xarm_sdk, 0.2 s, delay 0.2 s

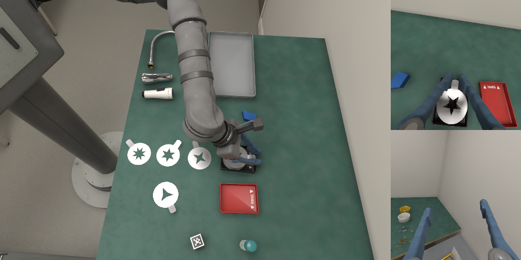R 395 -538 440, 98 -17 -7, -13 -90 41, 124. L 760 181 47, 61 25 -75, 37 -93 0, 16. Camera 714 -104 716, -21 37 -91, 87 49 0
right.set_servo_cartesian([395.5, -538.1, 440.1, 99.7, -65.7, 71.2])
right.set_gripper_position(850)
left.set_servo_cartesian([759.5, 180.8, 46.6, -179.9, -41.1, 21.9])
left.set_gripper_position(113)

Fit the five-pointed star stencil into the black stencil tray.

right.set_servo_cartesian([395.5, -538.0, 440.1, 99.7, -65.7, 71.2])
left.set_servo_cartesian([758.9, 180.2, 29.6, -179.9, -41.1, 21.8])
left.set_gripper_position(73)
